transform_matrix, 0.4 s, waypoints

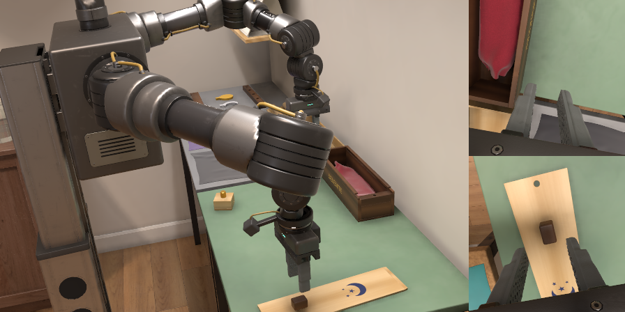R 338 -378 78, 0 1 -100, -5 100 1, 44. L 570 110 155, 3 1 -100, -100 8 -2, 25. Base. Camera 41 -1227 749, 20 89 -40, 96 -27 -10
right matrix: -0.999 -0.047 0.002 0.338 -0.047 0.999 0.007 -0.378 -0.002 0.007 -1.000 0.078; gripper: 0.044
left matrix: -0.079 -0.997 0.025 0.570 -0.997 0.079 0.011 0.110 -0.013 -0.024 -1.000 0.155; gripper: 0.025
base: 0.000 0.000 0.000

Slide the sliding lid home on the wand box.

right matrix: -0.999 -0.050 0.000 0.339 -0.050 0.999 0.005 -0.378 0.000 0.005 -1.000 0.071; gripper: 0.040
